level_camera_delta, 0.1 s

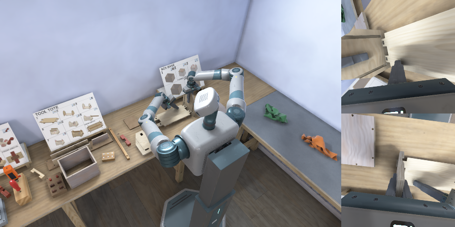R 198 1361 1497, 1 100 0, -85 1 -53, 12. L 94 1430 1484, 56 76 34, -65 65 -40, 0. Base. Camera 2342, 2 71 70, 100 -3 0

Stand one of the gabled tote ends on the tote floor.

R487501491499500501488 L500503500500500500500 B500500500
